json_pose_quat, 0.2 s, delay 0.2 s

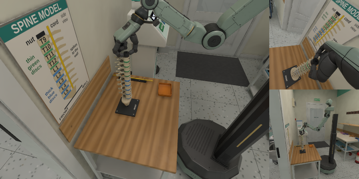R 594 392 415, 1 0 -100, 50 87 0, 14, tips 21 33 129, 23 79 130, 8 53 80, -13 50 71. Base. Camera 164 888 825, 43 -56 -71, -80 -60 -1
{"arm": {"position": [0.594, 0.392, 0.415], "rotation": [0.003, 0.256, 0.967, 0.000], "gripper": 0.014, "thumb": [0.021, 0.033, 0.129], "index": [0.023, 0.079, 0.130], "middle": [0.008, 0.053, 0.080], "ring": [-0.013, 0.050, 0.071]}, "base": [0.000, 0.000, 0.000]}

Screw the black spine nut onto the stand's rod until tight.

{"arm": {"position": [0.594, 0.393, 0.415], "rotation": [-0.002, -0.056, 0.998, 0.002], "gripper": 0.013, "thumb": [0.022, 0.033, 0.129], "middle": [0.008, 0.053, 0.082], "ring": [-0.013, 0.050, 0.073]}}
